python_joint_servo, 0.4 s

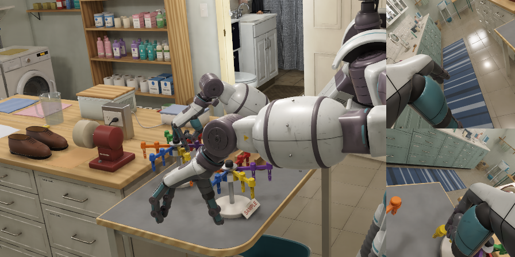R joints 42 20 -23 107 31 -90 7, 698 -96 208, -1 0 -100, 90 43 0, 0, tips 30 54 100, 26 60 154, 9 55 93. L joints 84 113 -80 123 84 -46 14, 423 601 336, 0 0 -100, -100 0 0, 119, tips 21 14 152, 30 -130 154, 6 -130 154. Torso joints 554. Base. Camera 2 1582 952, 35 -87 -35, -94 -33 -9
right.servo_j([0.728, 0.340, -0.403, 1.870, 0.533, -1.563, 0.121])
right.gripper.move(0.000)
right.move_thumb(0.030, 0.054, 0.100)
right.move_index(0.026, 0.060, 0.154)
right.move_middle(0.009, 0.055, 0.093)
left.servo_j([1.465, 1.972, -1.397, 2.148, 1.461, -0.803, 0.253])
left.gripper.move(0.119)
left.move_thumb(0.021, 0.014, 0.152)
left.move_index(0.030, -0.130, 0.154)
left.move_middle(0.006, -0.130, 0.154)
torso.move(0.554)
base.move(0.000, 0.000, 0.000)

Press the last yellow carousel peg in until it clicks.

right.servo_j([0.703, 0.341, -0.408, 1.845, 0.526, -1.520, 0.109])
right.move_thumb(0.030, 0.055, 0.099)
left.servo_j([1.464, 1.967, -1.396, 2.145, 1.459, -0.806, 0.256])
